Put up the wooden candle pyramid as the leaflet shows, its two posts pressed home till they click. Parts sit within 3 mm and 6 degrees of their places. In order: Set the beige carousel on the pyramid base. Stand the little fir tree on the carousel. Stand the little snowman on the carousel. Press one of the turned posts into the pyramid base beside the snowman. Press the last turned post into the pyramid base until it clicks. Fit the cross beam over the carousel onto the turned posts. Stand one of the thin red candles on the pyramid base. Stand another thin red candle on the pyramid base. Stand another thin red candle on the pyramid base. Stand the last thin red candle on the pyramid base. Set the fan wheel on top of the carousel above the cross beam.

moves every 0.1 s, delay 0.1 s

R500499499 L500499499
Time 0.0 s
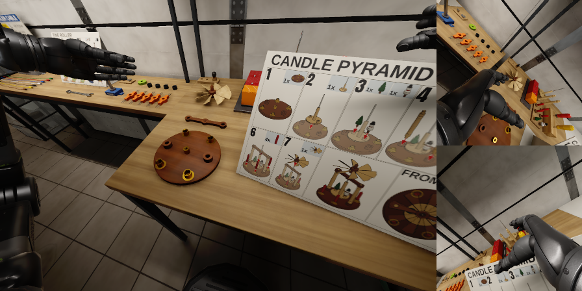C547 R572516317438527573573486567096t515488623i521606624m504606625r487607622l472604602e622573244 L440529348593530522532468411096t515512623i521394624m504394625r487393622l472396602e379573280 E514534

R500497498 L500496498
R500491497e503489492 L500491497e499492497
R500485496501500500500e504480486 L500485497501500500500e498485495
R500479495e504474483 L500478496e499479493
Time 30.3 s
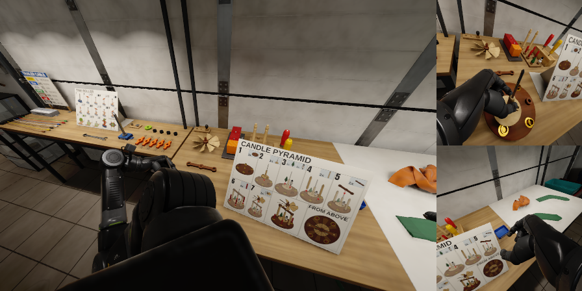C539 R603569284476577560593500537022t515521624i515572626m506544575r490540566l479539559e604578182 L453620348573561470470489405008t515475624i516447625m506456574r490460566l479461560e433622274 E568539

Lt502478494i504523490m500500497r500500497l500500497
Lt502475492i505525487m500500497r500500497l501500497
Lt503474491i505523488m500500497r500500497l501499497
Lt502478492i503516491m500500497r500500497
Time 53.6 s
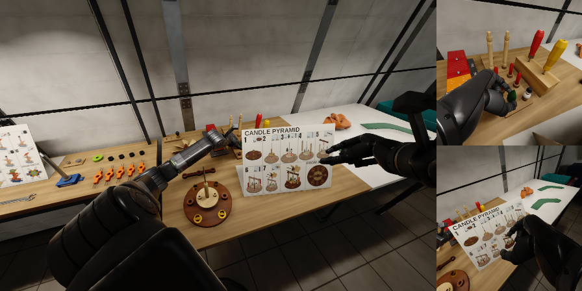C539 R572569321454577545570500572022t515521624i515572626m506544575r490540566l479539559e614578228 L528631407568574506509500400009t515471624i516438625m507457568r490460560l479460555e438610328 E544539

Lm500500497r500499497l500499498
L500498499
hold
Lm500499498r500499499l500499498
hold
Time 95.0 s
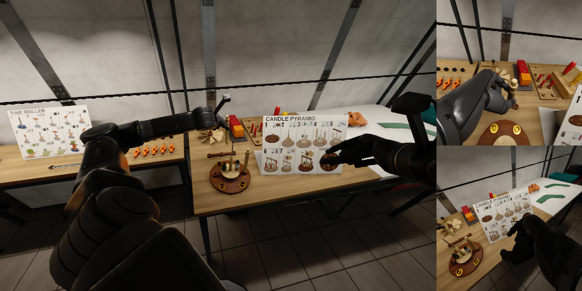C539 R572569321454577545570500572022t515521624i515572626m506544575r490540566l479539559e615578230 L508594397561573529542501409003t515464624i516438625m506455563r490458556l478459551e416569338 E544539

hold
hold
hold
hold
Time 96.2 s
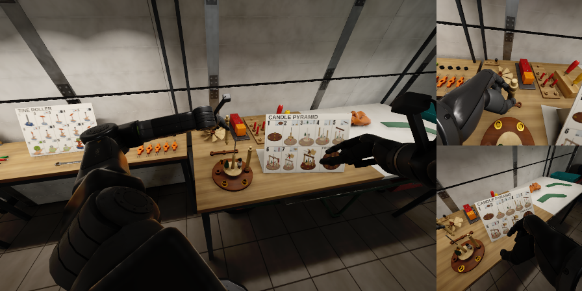C539 R572569321454577545570500572022t515521624i515572626m506544575r490540566l479539559e614578228 L508595396561574529543501409003t515464624i516438625m506455563r490458556l478459551e415569336 E544539

Le502517498
Le505521498
Le505523497
Le508526497
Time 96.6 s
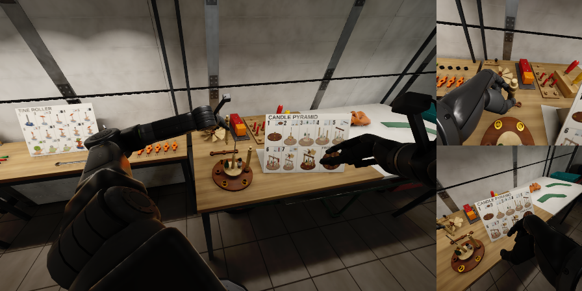C539 R572569321454577545570500572022t515521624i515572626m506544575r490540566l479539559e614578228 L508595396561574529542501409003t515464624i516438625m506455563r490458556l478459551e416574336 E544539

Le510530496
Le513534495
Lt506469485r500499500e514532494
hold
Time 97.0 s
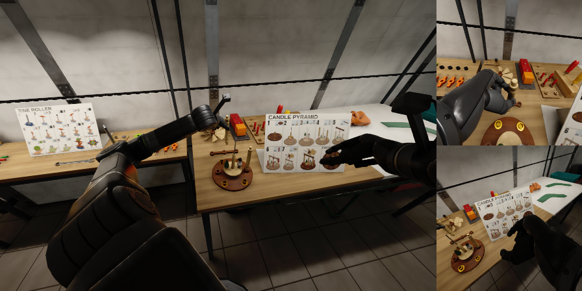C539 R572569321454577545570500572022t515521624i515572626m506544575r490540566l479539559e614578228 L508595396561574529542501409003t515464624i516438625m506455563r490458556l478459551e420586334 E544539

hold
hold
hold
L497495492500503500500
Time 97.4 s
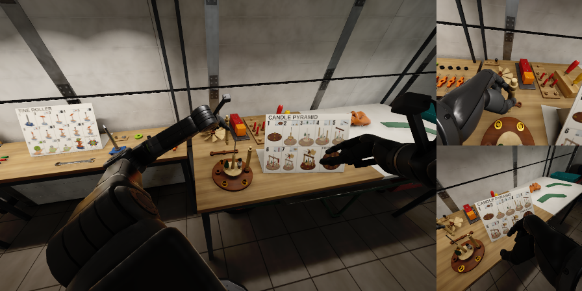C539 R572569321454577545570500572022t515521624i515572626m506544575r490540566l479539559e614578228 L508595396561574529542501409003t517464624i516438625m506455563r490457556l478459551e422591333 E544539

L493492485500506500500
L488491476500510500500e472488486
L486494469500514500500e469494478
L485505466500518500500e472512468
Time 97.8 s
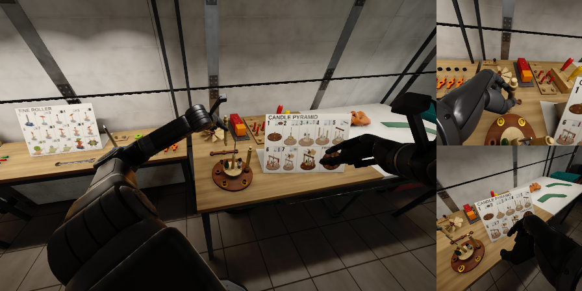C539 R572569321454577545570500572022t515521624i515572626m506544575r490540566l479539559e614578228 L505593391563574524535501406003t517464624i516438625m506455563r490457556l478459551e415588330 E544539

L485518467500519501500
L486531470500519501500
L487537475501518500500
L491537483501516500500
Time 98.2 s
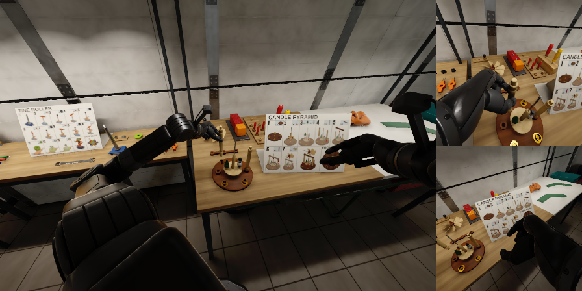C539 R572569321454577545570500572022t515521624i515572626m506544575r490540566l479539559e614578228 L500600377567574507509501400003t517464624i516438625m506455563r490457556l478459551e406596315 E544539

L495534489500513500500
L498525495500510500500
L500518498500507501500e495497495
L501509500
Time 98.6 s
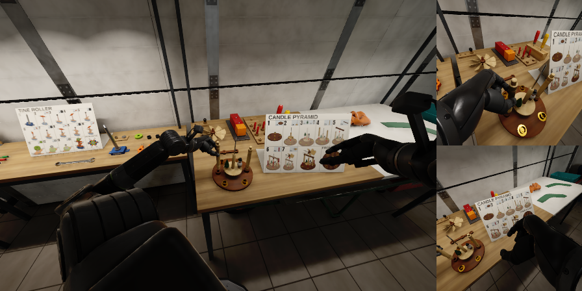C539 R572569321454577545570500572022t515521624i515572626m506544575r490540566l479539559e615578228 L497614372567574494490501401003t517464624i516438625m506455563r490457556l478459551e402602303 E544539

L501503499500501500500
hold
hold
hold
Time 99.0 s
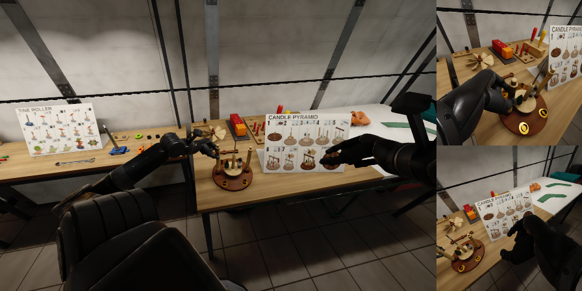C539 R572569321454577545570500572022t515521624i515572626m506544575r490540566l479539559e614578228 L497616371567574492487501401003t517464624i516438625m506455563r490457556l478459551e402601303 E544539

hold
Lt503469485i506533483
L501499500
hold
L501499500
hold
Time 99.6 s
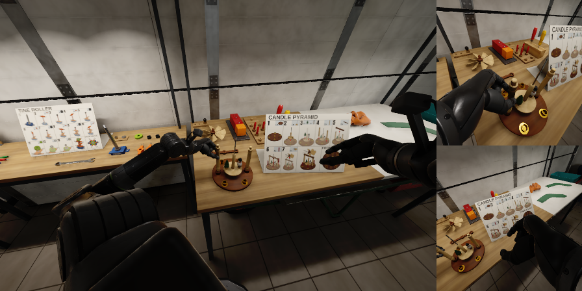C539 R572569321454577545570500572022t515521624i515572626m506544575r490540566l479539559e614578228 L497616372567574492487501401003t516464624i516438625m506455563r490457556l478459551e402601303 E544539

L501499499
L501499499
hold
L500500499502500500500
L500501499503500500500
L500501498504500501500
hold
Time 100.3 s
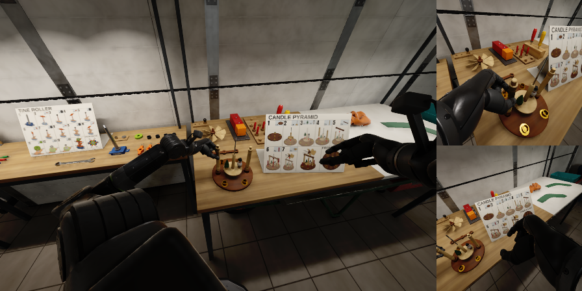C539 R572569321454577545570500572022t515521624i515572626m506544575r490540566l479539559e614578228 L497617372567574494487504401003t516464624i516438625m506455563r490457556l478459551e402602302 E544539

L501500499
hold
hold
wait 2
L501498500
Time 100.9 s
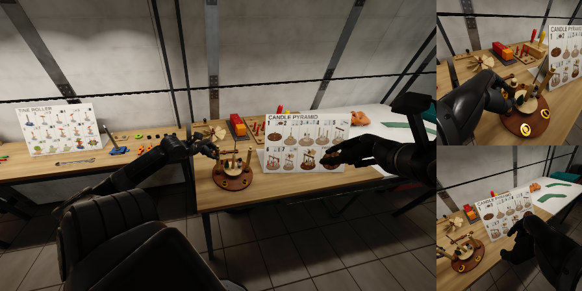C539 R572569321454577545570500572022t515521624i515572626m506544575r490540566l479539559e614578228 L497617372566575495487505401003t516464624i516438625m506455563r490457556l478459551e402603302 E544539

L501499500
L501500499
L501502499
L501504499
L500505499
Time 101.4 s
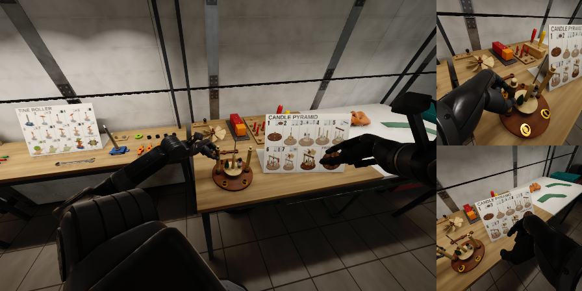C539 R572569321454577545570500572022t515521624i515572626m506544575r490540566l479539559e614578228 L497618372566575495487505401003t516464624i516438625m506455563r490457556l478459551e402603302 E544539

L500505499
L500505499
L501505500
L501505500
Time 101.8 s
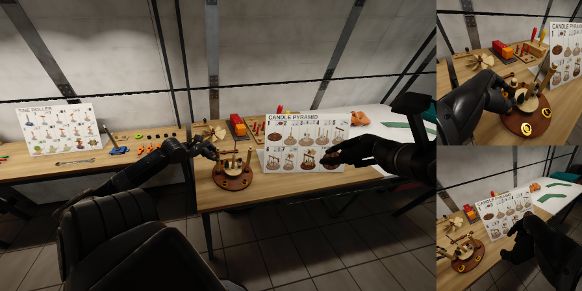C539 R572569321454577545570500572022t515521624i515572626m506544575r490540566l479539559e614578228 L497621372566575495487505401003t516464624i516438625m506455563r490457556l478459551e402604301 E544539

L501505499
L500506499
L500508499500500500500
L501510499t502470486
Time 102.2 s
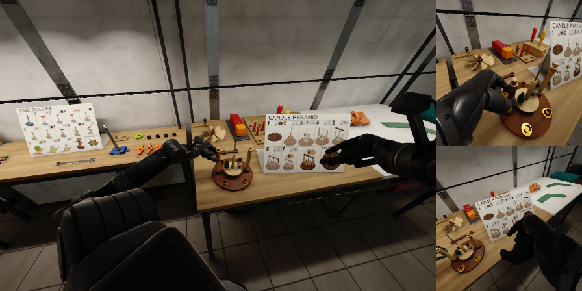C539 R572569321454577545570500572022t515521624i515572626m506544575r490540566l479539559e614578229 L497622372567574496487506401003t517464624i516438625m506455563r490457556l478459551e402605301 E544539

L501512499
L501513499
Lt502468484i506532484
L501512499
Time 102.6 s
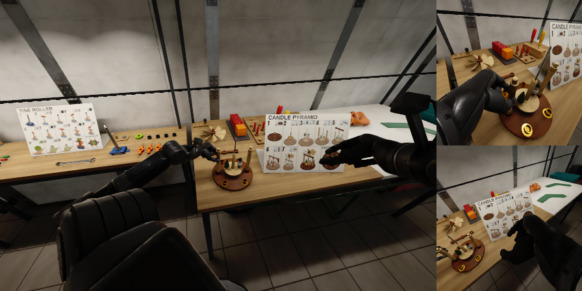C539 R572569321454577545570500572022t515521624i515572626m506544575r490540566l479539559e615578229 L497622373568574497487508401003t519464624i516438625m506455563r490457556l478459551e403605300 E544539

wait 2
L501504499t500480492i503521492
L501497499t500497499i501504499
L502496500t500501500i500499500
Lt501501500i501499500
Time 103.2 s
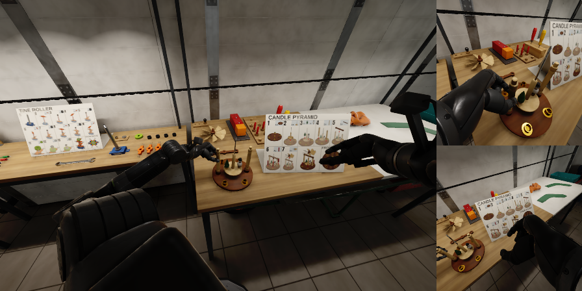C539 R572569321454577545570500572022t515521624i515572626m506544575r490540566l479539559e614578229 L497622372567574496487506401004t518465624i515438625m506455563r490457556l478459551e403605300 E544539

L501497499t501501500i500498500
L500496499t501501500i500498500
L495491500t500509500i500493500m500501503r500501502l500501501
L489487502t499506500i500497500m500501505r500502503l500500503
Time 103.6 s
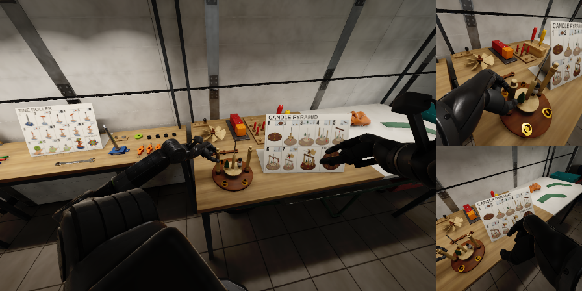C539 R572569321454577545570500572022t515521624i515572626m506544575r490540566l479539559e614578228 L497621372567575496487506401008t518468624i516435625m506455563r490457556l478459551e402604300 E544539

L485485508500499502500t497508500i499494500m500500506r500501503l500501503
L485487516499498504500i499498500m500500506r500501506l501502506
L492499530498495506500m500500505r500501505l500501503e501483524
L501513542498493508500m500501504r500500503l500500503
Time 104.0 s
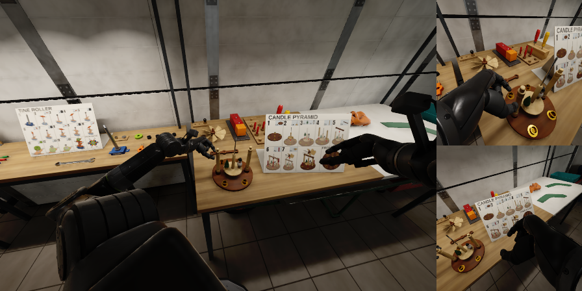C539 R572569321454577545570500572022t515521624i515572626m506544575r490540566l479539559e615578229 L491616376565576496488505401019t516476624i515429625m506455569r490459560l478460555e400601302 E544539

L506521549498492510500m500501503r500500502l500500502
L506523551498491511500m500500502r500500502
L505523551498490511500t499500500
L505523548499490510500m500500501l501500501
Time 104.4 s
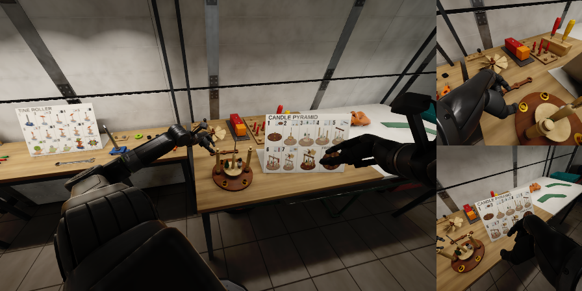C539 R572569321454577545570500572022t515521624i515572626m506544575r490540566l479539559e614578228 L492624395555584499498500400020t516478624i515429625m506457573r490459565l478461558e406593318 E544539

L508525538499491509500r500501501
L511528526499492509500
L512524513499495507500
L510517504500497504500
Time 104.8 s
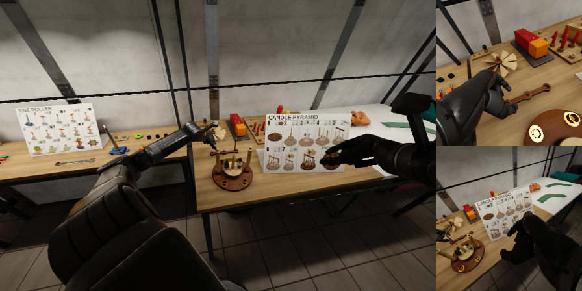C539 R572569321454577545570500572022t515521624i515572626m506544575r490540566l479539559e614578228 L493635411543590503511498401020t515478624i515429625m506457574r490460566l479461559e420596329 E544539

L506509499501498502500
hold
hold
L501498498500500500500
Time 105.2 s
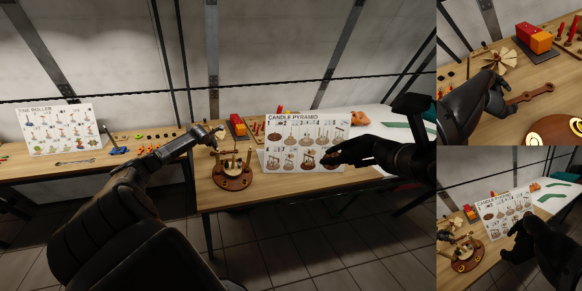C539 R572569321454577545570500572022t515521624i515572626m506544575r490540566l479539559e614578228 L496640413539592504514499401020t515478624i515429625m506457574r490460566l479461559e425600330 E544539

hold
hold
L500499499
L501502499
L504507499501500499500
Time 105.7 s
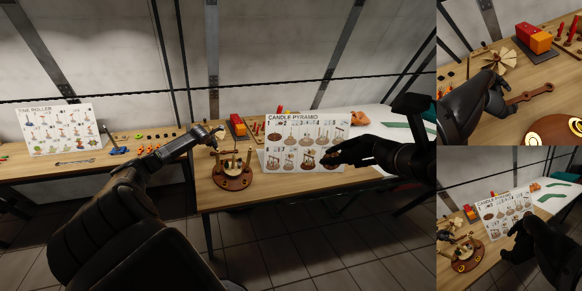C539 R572569321454577545570500572022t515521624i515572626m506544575r490540566l479539559e614578228 L496640413539592504514499401020t515478624i515429625m506457574r490460566l479461559e425600330 E544539

L506512500
L508516500501500499500
L508515500501500499500t500496500i500505500
L507512499
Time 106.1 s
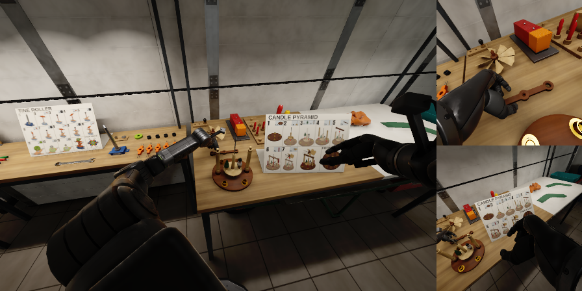C539 R572569321454577545570500572022t515521624i515572626m506544575r490540566l479539559e614578228 L498645413540592505514499401020t515478624i515429625m506457574r490460566l479461559e427603329 E544539

L504508499t500496500i500505500
Lt500496500i500505500
Li500505500
Lt500496500i500505500
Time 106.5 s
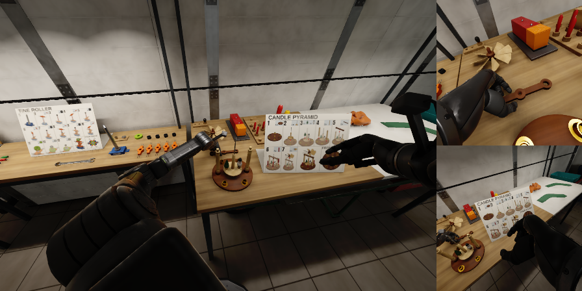C539 R572569321454577545570500572022t515521624i515572626m506544575r490540566l479539559e614578228 L500649413541591505514500401013t515473624i515435625m506457574r490460566l479461559e429605328 E544539

Lt500496500i501505500
Lt500496500i501505500
Lt500496500i501506500
Lt499495500i500504500
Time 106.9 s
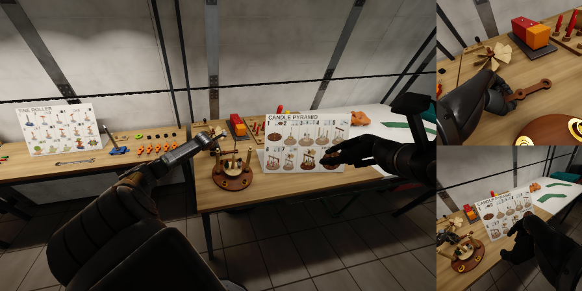C539 R572569321454577545570500572022t515521624i515572626m506544575r490540566l479539559e614578228 L500649413541591505514500401007t516470625i516440626m506457574r490460566l479461559e430605329 E544539

L500497499t500495498i501505498
L500490499t501487496i502512495m500500497r500500498l500500498
L500481500t501482494i503517493r500500497
L500473499t500489497i501510496m500500497r500500497l501500497
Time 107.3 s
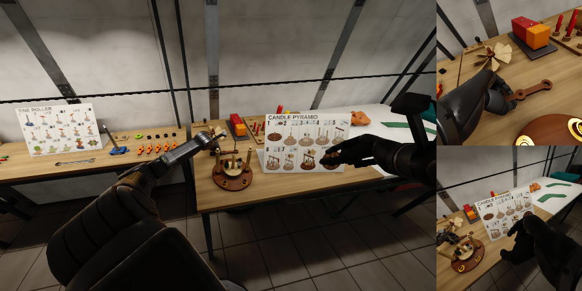C539 R572569321454577545570500572022t515521624i515572626m506544575r490540566l479539559e614578228 L500648413540591505514499401004t515469624i516442625m506457574r490460566l479461559e429604329 E544539

L500473499t501492498i501508497m500500497r500500497
L500477499m500500497r500500497l501500498
L500485499m500500497r500500497l500500498
Lm500500497r500500497l500500498
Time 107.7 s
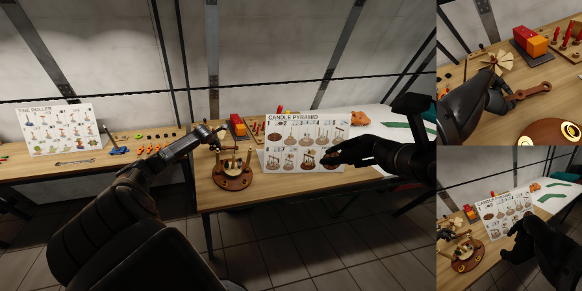C539 R572569321454577545570500572022t515521624i515572626m506544575r490540566l479539559e614578228 L500638414540591506514500401004t515469624i516442625m506456569r490460562l479461556e428601330 E544539

hold
Lm500500497r500499497l500499498
hold
Lm500500497l500499498
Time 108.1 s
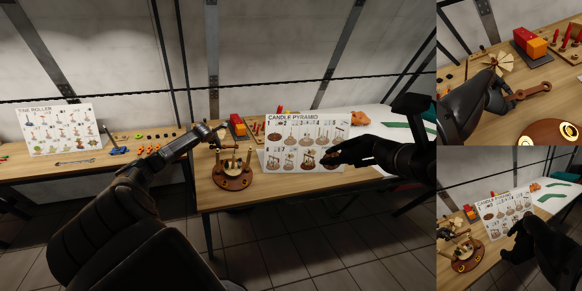C539 R572569321454577545570500572022t515521624i515572626m506544575r490540566l479539559e614578228 L500637414540591505514500401004t515469624i516442625m507456566r491460558l479460553e428601331 E544539

hold
Lm500499498r499499499l500499499
hold
L500498498
L499498498r500498499
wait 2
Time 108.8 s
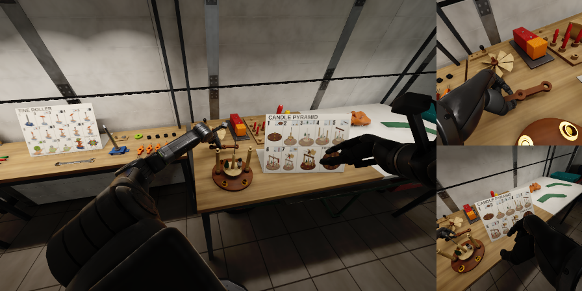C539 R572569321454577545570500572022t515521624i515572626m506544575r490540566l479539559e614578228 L500637413540591505514500401005t515469624i516442625m507455563r490458556l478459551e427601330 E544539

hold
L502492494
L503484488
L504473481501501499500
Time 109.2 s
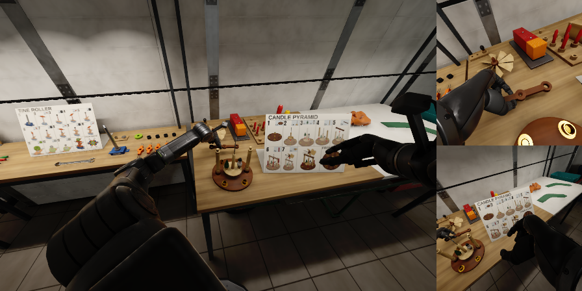C539 R572569321454577545570500572022t515521624i515572626m506544575r490540566l479539559e614578228 L500635412540591505514500401005t515469624i516442625m507455563r490457556l478459551e427600330 E544539

L506465476
L507458471500501499500t502490497i501509497
L508455468499501498500t502488496i502511496
L508453467t502486496i502513496e491483505
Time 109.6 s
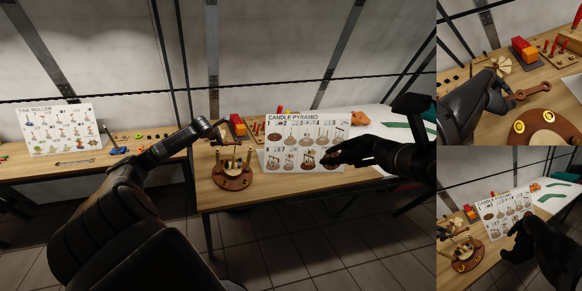C539 R572569321454577545570500572022t515521624i515572626m506544575r490540566l479539559e614578228 L503621402542591506513500401005t516468624i516442625m507455563r490457556l478459551e423597330 E544539

L508453466500501498500t502485495i503515494e494483506
L509453466t502483494i503517493e498485507
L509452466500501498500t502481494i503519492
L509452466
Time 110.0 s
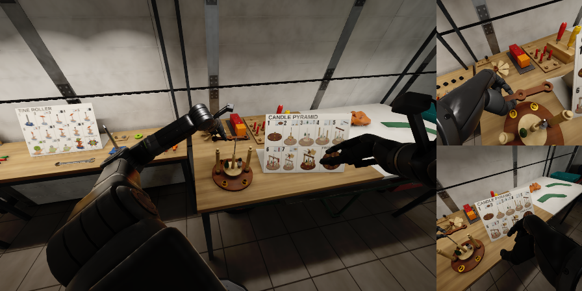C539 R572569321454577545570500572022t515521624i515572626m506544575r490540566l479539559e614578228 L506602389544590506512500401004t516468624i517443625m507455563r490457556l478459551e420590332 E544539

L508455467500502499500
L508464469499502499500
L507477474499501498500
L505494484
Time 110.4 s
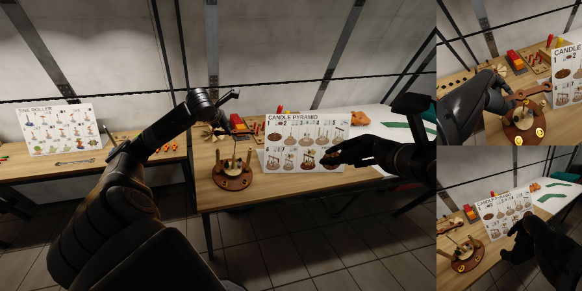C539 R572569321454577545570500572022t515521624i515572626m506544575r490540566l479539559e614578228 L509586376546589505511500401004t516468624i517443625m507455563r490457556l478459551e424586337 E544539

L502507493500501499500t503484495i502515494
L500508498t502490497i501510497
Lt502492498i500508498
hold
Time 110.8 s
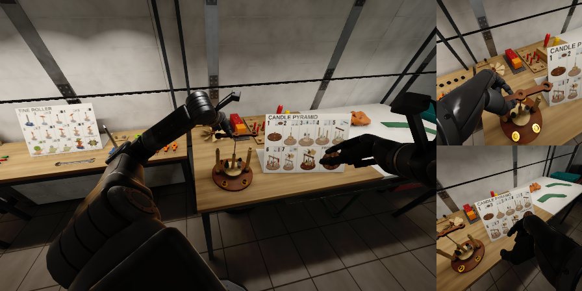C539 R572569321454577545570500572022t515521624i515572626m506544575r490540566l479539559e614578228 L510588374547588505510500401004t516468624i516442626m507455563r490457556l478459551e424587336 E544539

Li501509497
L501499498
hold
hold
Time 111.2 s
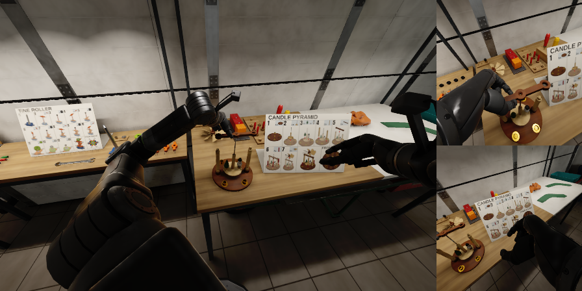C539 R572569321454577545570500572022t515521624i515572626m506544575r490540566l479539559e614578228 L510588373547588505510500400005t517468624i516442626m507455563r490457556l478459551e424587336 E544539

L500499499501501500500
L500500498503502499500
L500501498504503499500
L500501498504504499500
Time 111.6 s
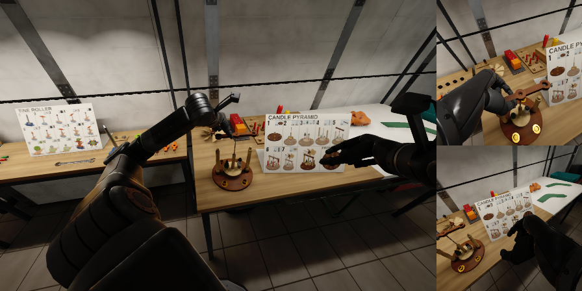C539 R572569321454577545570500572022t515521624i515572626m506544575r490540566l479539559e614578228 L510588373548588506508502400005t517468624i516442626m507455563r490457556l478459551e422587335 E544539

L500501498503503499500t500492498
L500501499
L500502499
L500504499
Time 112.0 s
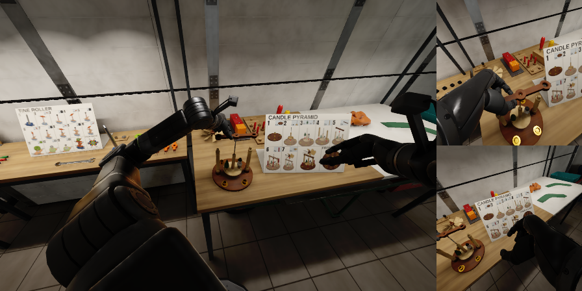C539 R572569321454577545570500572022t515521624i515572626m506544575r490540566l479539559e614578228 L510589373549587507505506400005t516469624i516442626m507455563r490457556l478459551e420588334 E544539

L500504498
L500504498
L500505499
L500505499
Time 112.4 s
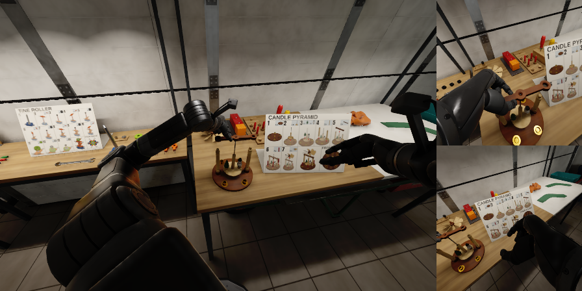C539 R572569321454577545570500572022t515521624i515572626m506544575r490540566l479539559e614578228 L510591373549587507505506400005t516469624i516442626m507455563r490457556l478459551e419589333 E544539

L500505499
L500505498
L500504498
L500504498
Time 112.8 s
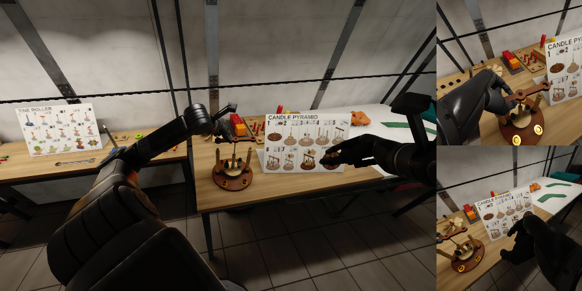C539 R572569321454577545570500572022t515521624i515572626m506544575r490540566l479539559e614578228 L510594373549587507505505400005t516469624i516442626m507455563r490457556l478459551e418590331 E544539

L500504499
L500505499
L499505499
L499505498e496499497
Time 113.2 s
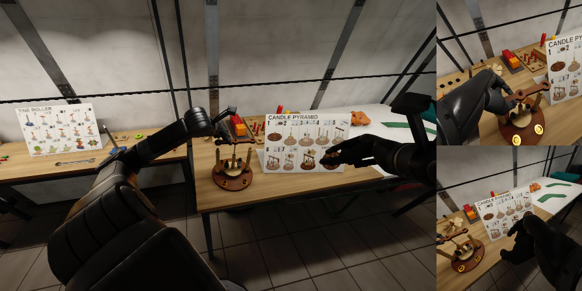C539 R572569321454577545570500572022t515521624i515572626m506544575r490540566l479539559e614578228 L510597373549587507505505400005t516469624i516442626m507455563r490457556l478459551e418591330 E544539

L500504498
L500505498
L500505499
L500504499
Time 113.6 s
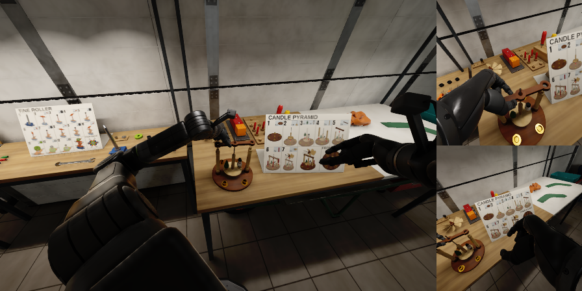C539 R572569321454577545570500572022t515521624i515572626m506544575r490540566l479539559e614578228 L509599373549587507505506400005t516469624i516442626m507455563r490457556l478459551e417591329 E544539

L500504499
L500505498t499492498
L500505499
L500504499
